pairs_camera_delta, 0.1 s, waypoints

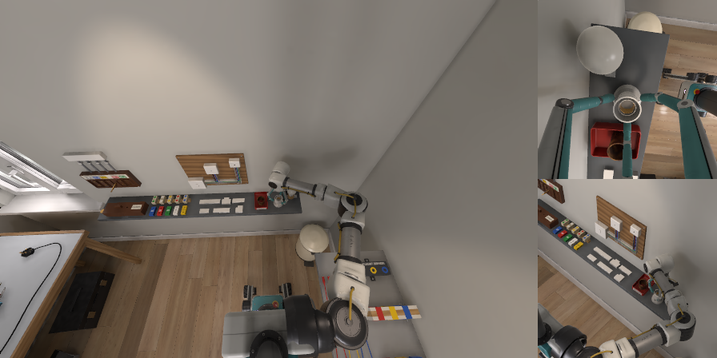R 62 129 1151, 0 59 81, -35 76 -55, 56, tips 0 -34 199, 30 17 200, -30 17 200. Base. Camera 1059, 0 -59 -81

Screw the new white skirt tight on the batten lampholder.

position x=+0 y=+0 z=+0 rotation rx=+0.0 ry=-13.8 rz=-18.8 grip=+1 thumb thumb_x=+0 thumb_y=+0 thumb_z=+0 index index_x=+0 index_y=+0 index_z=+0 middle middle_x=+0 middle_y=+0 middle_z=+0 | base forward=+0 left=+0 turn_left=+0.0
